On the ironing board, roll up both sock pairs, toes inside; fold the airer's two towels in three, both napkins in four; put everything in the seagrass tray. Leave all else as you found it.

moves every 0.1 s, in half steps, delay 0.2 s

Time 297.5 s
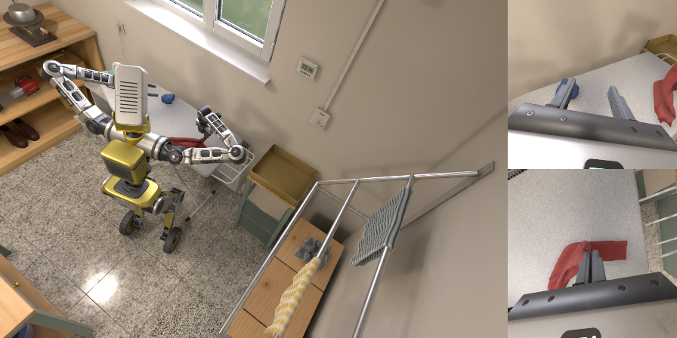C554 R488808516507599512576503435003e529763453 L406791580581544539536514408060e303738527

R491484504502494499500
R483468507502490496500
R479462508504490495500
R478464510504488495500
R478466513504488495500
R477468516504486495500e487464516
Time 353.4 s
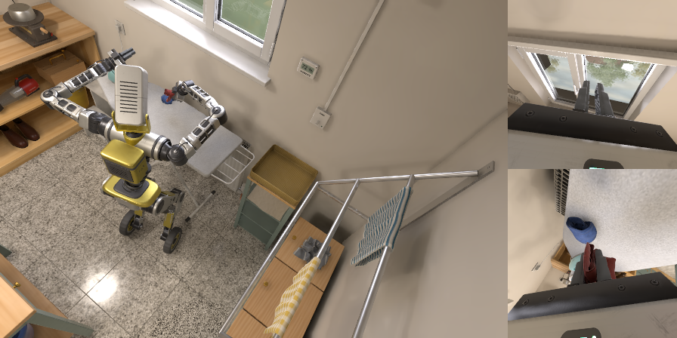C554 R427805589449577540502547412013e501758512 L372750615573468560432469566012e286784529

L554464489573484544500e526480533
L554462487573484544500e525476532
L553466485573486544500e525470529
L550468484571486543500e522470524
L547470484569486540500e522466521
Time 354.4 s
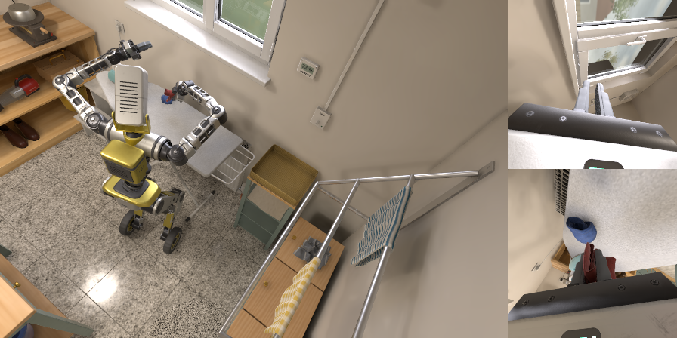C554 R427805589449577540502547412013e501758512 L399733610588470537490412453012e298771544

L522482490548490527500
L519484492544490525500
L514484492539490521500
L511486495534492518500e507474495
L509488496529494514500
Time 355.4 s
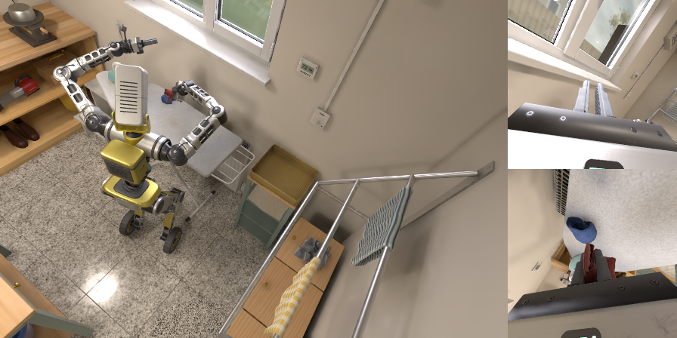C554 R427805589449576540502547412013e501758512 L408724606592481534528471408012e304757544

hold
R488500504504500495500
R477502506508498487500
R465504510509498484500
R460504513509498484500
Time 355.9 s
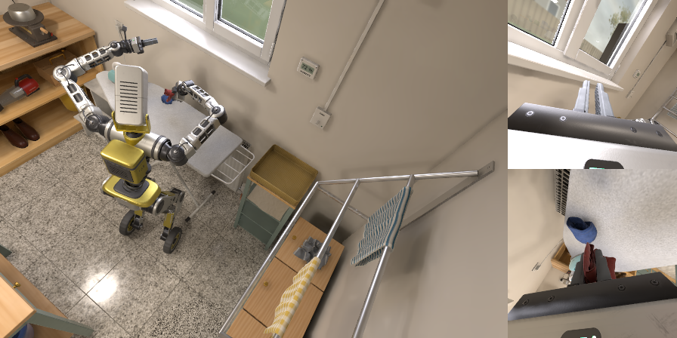C554 R426805589450577541503548412013e500757512 L409724605592481535529474408012e304757544

R456508514509498484500
R451508517509498484500
R448512519509498484500
R445514519510498486500
R443516520510498486500
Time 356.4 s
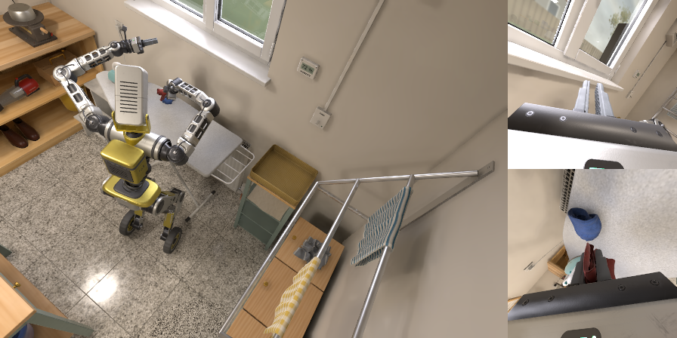C554 R415807592461580546512553416013e488751517 L409724605592481535529473408012e304757544

R443518520509498484500
R446522521509498484500
R448524519511498485500
R452528519511498485500
R457530515509498484500
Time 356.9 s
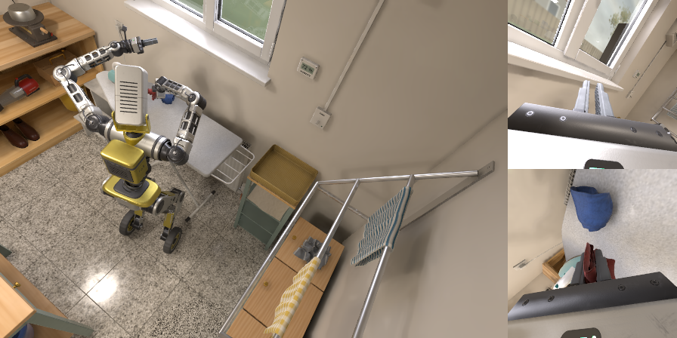C554 R401811598471581551521557421013e469750523 L409724605592481535529473408012e304757544

R464532511505498489500
R473534507
R484532501
R493530497e497518507
R500528490e510518508
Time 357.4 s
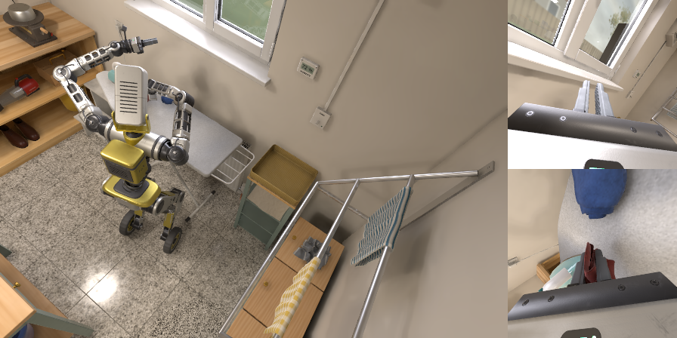C554 R390820601479580556528560425013e455754526 L409724605592481535529473408012e304757544

R506526484e515510504
R507524478e513500501
R508520477e516502501 L500500500
R510516476e520504501
R510512479e520504501
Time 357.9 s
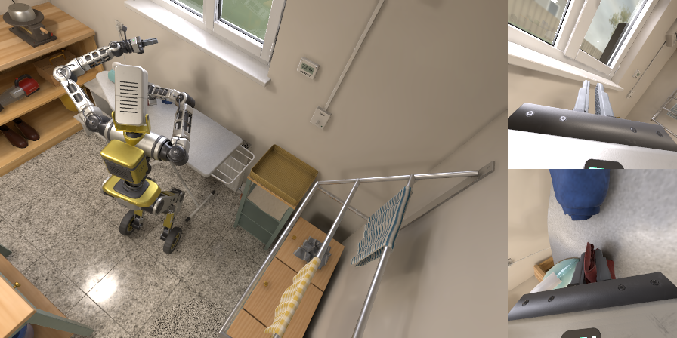C554 R390827598479580556528560425013e456758527 L409724605592481535529473408012e304757544

R504506485e510502500
R501502494e503500500
Re500500500
hold
hold
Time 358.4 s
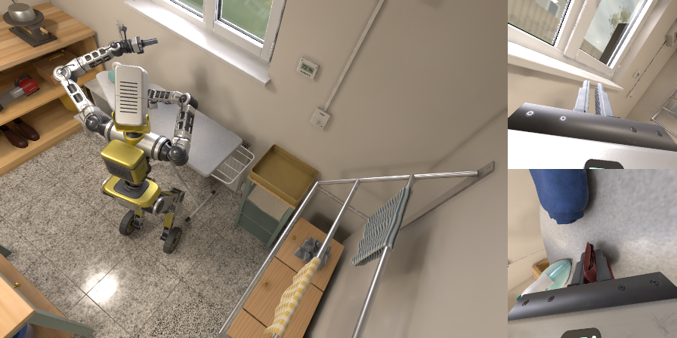C554 R392830594479580556528560425013e460758527 L409724605592481535529473408012e304757544

hold
R500500503502500499510
R499498506502500499515
R498498504
R498498501500498500510
R502498496
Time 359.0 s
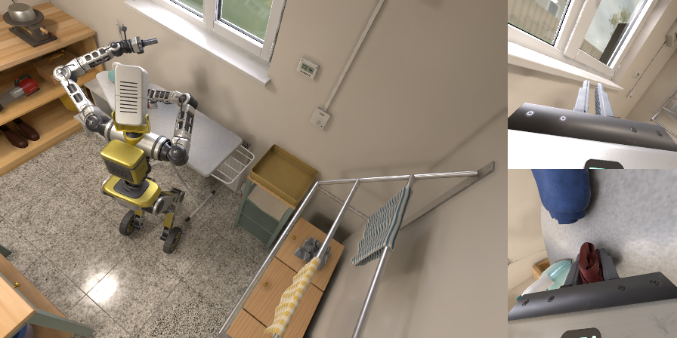C554 R392829594479580556528560425028e459758527 L409724605592481535529473408012e304757544

R504496492500500500510
R504494488
R505496482500500500510
R507492483
R508496480497500500509
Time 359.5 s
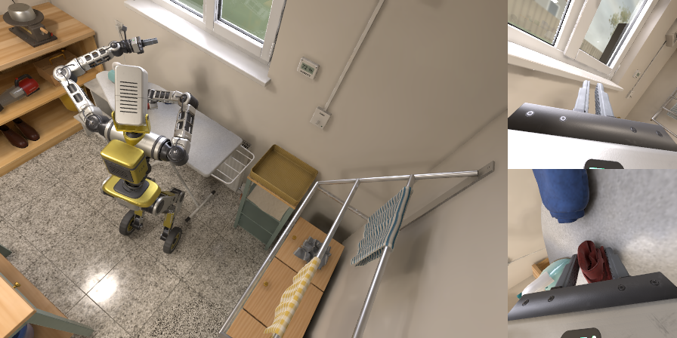C554 R392828593479580557528561426056e460757527 L409724605592481535529473408012e304757544

R507492483
R506488481
R510470479
R511456473
R511448470
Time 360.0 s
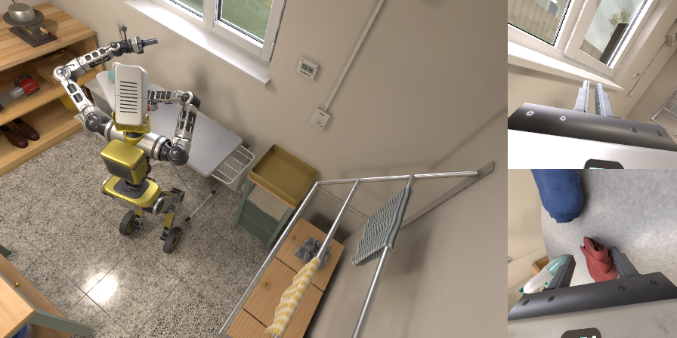C554 R394826588479580556529560425066e463753525 L409724605592481535529473408012e304757544

R511450470
R511450470
R509452471500500500500
R506468481
hold
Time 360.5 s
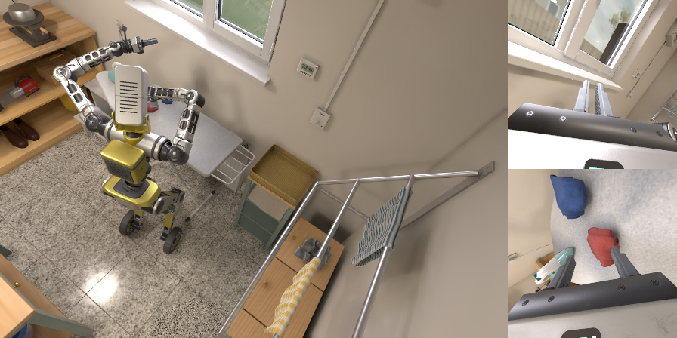C554 R397812580479580556528560425066e469745520 L409724605592481534529473408012e304757544

hold
hold
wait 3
R512486499506496491500 L500500500502498503503
R524470500512490479497 L501500502505496507505
R533456499514488475500e505464472 L501500502506494508500
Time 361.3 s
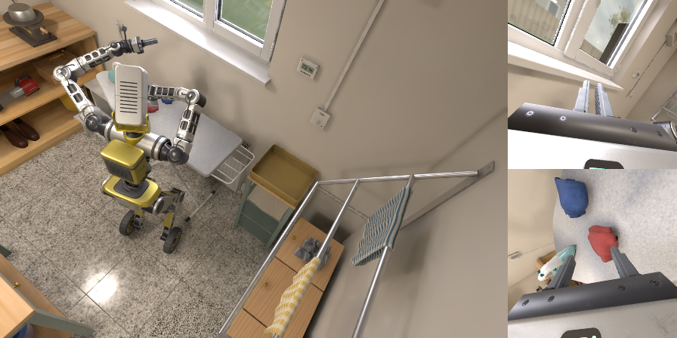C554 R397810578479580556528560425066e471742518 L409724605592481535529473408012e304757544

R539452497514488475500e511462468 L501502502505494507503
R548448498513488476500e522466465 L501502502505494507500
R552444498513486476500 L501502502505494507500
R559438498514488475500 L504502502505494507500
R565436499514488475495 L504502502505494507505
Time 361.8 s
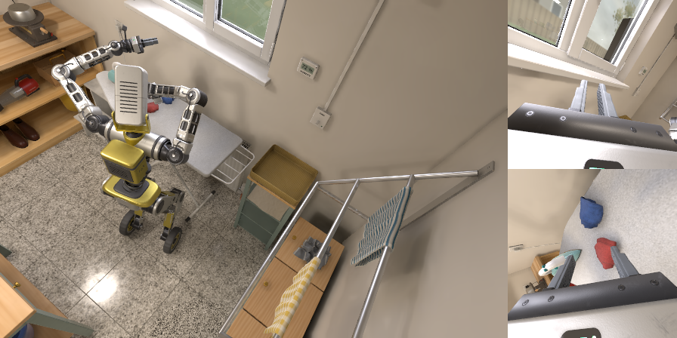C554 R407799578489576564548560436066e474734511 L409724606591485538535479409020e304753543

R570434500514488475500 L501500502505494507500
R573434500513488476500 L501502502506494508500
R576434501513488474500 L502502503506494508500
R580434503514488475497e545488446 L502502503505494507505
R583434503514488475500 L502502503505494507500
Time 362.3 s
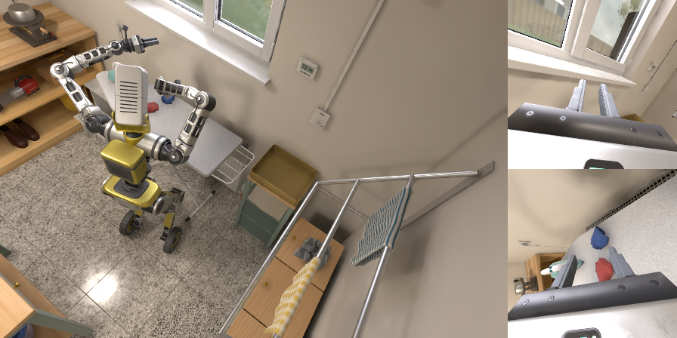C554 R424782577497569572568555451058e485728500 L409725606590489543541486410025e305749540

R584434502513488476500 L503502500505496507500
R587436505513488476500 L504500502505496507500
R586438508514488475497 L502502503505494507505
R583440508514488475500 L502500503505494507500
R582442509514488475500e537514459 L501502502505494507500
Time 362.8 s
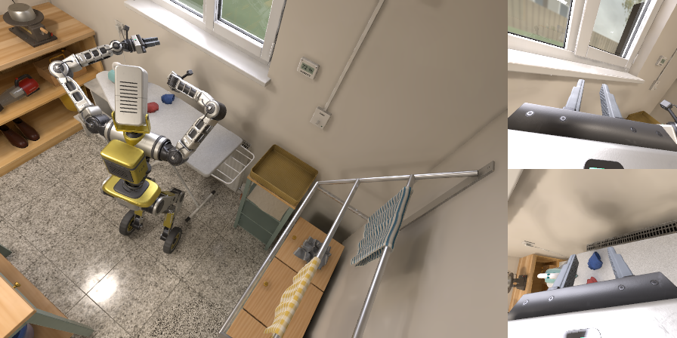C554 R446764578502559580584543466055e499728486 L410725607588493546546493411030e306745538

R580446510514488475500e534516462 L501500502505494507500
R577450509513488474496e531520468 L501502502505494507505
R573456510513488474500e530522474 L504502502506494508500
R568458513514488475500e526520477 L502502503506494508500
R559462515514488475500 L501502502505494507500
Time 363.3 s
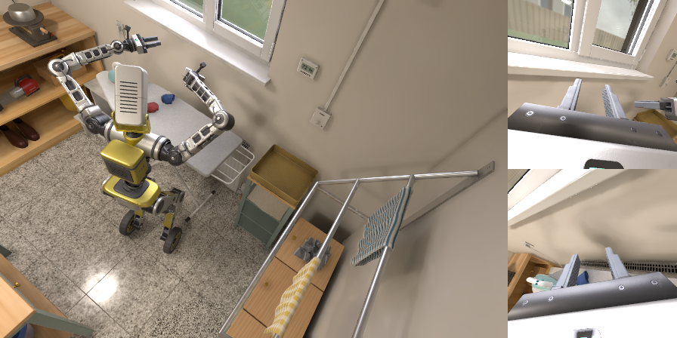C554 R468749581505548588595526481048e509733476 L410726608586496551551499414040e307740535

R554466514514488475497 L501502502505494507505
R545472512514488475500 L501500502505494507500
R538478512514488478500 L501500502505494507500
R520486508508492487500
L498500501
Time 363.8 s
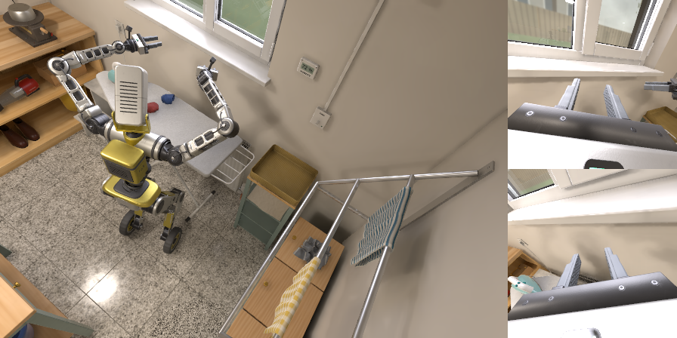C554 R483740584504535594600506494045e515738472 L411726608583499555555507417045e310735532

hold
hold
hold
B499500496
B497500489
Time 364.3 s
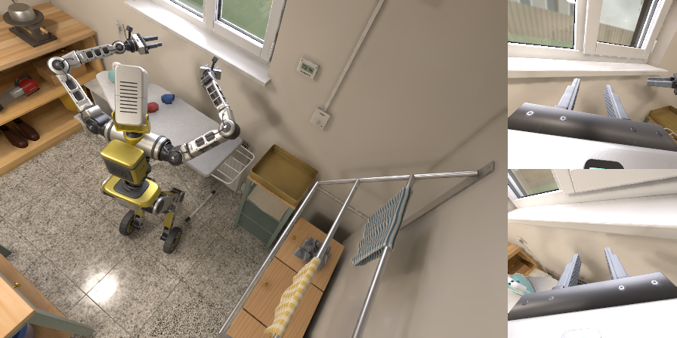C554 R486738585502531595600500498045e516740471 L411726608582500557556509418045e310734531

B494500481
B492500473
R502500499 L502500499 B490500465
R502500499 B488501458
B486501451
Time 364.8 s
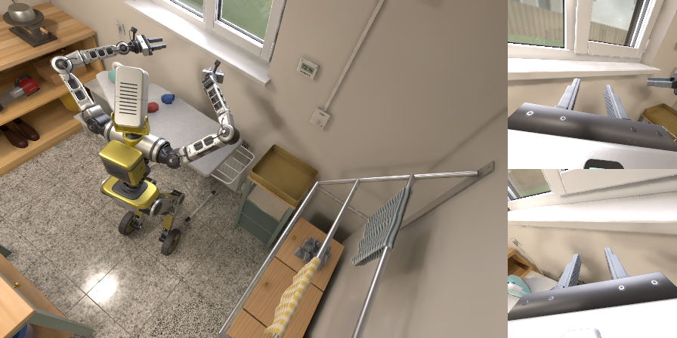C554 R492738577508531595600500491045e516740463 L419726605586500551551509414045e313734534

R500500497 L500500497 B484501444
L502500499 B483501438
B481501433
B480501429
B479501425
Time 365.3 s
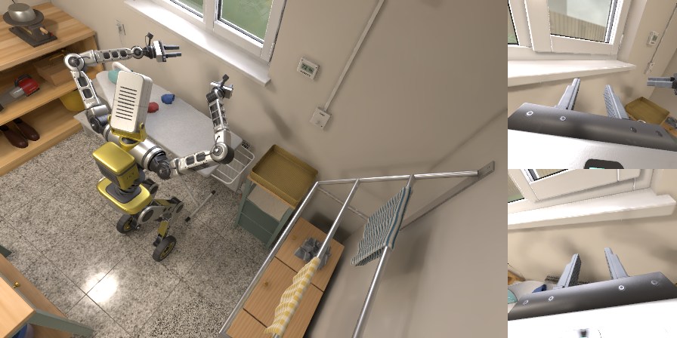C554 R510738549527531591596500472045e511740434 L444726591594500533533509406045e325733542

B478502421
R502500499499502498500 L500500500 B477502418
B476502416
R499498498500500500500 B476502415
B476502415
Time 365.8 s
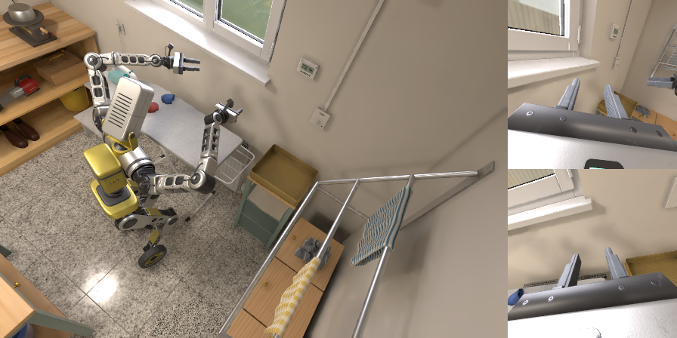C554 R524738504553531579583499445045e493740395 L473726563600500505505509400045e345733550

L500500500 B476502416
B476502417
B477501418
B478501421
B479501425
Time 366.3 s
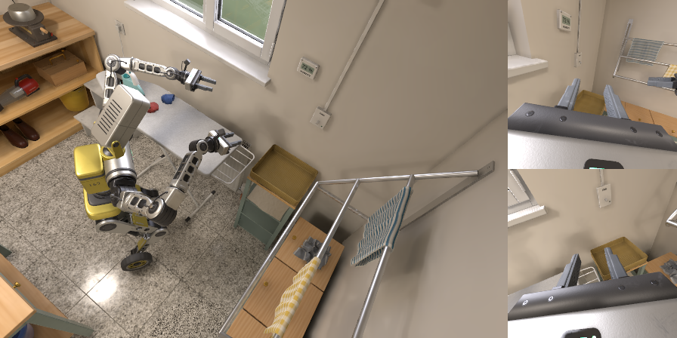C554 R524738452574531559563500422045e460740358 L494726524596500474474509404045e368733552

L498500501 B480502429
R500500503 B481502433
B482501439
B484500445
B487500451
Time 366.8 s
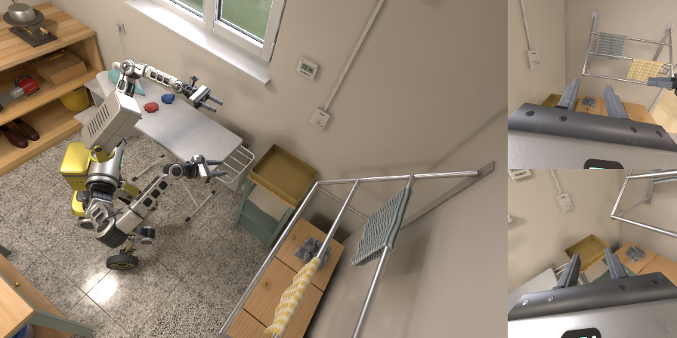C554 R512738410587531538540500408045e424740336 L502726488586500449449509414045e388733547

R501500502 L500500503 B489501458
B490501466
R502500503 B492500474
R501500502 B495500481
B497500489
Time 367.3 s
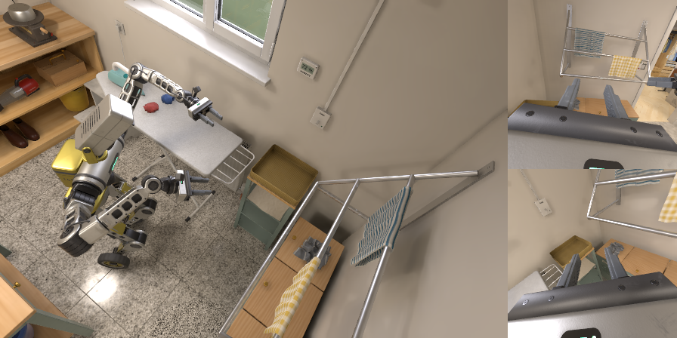C554 R499738388592531523525500403045e399740327 L501726466577500436436509423045e399733542

R502502503 L502502503
hold
hold
hold
hold
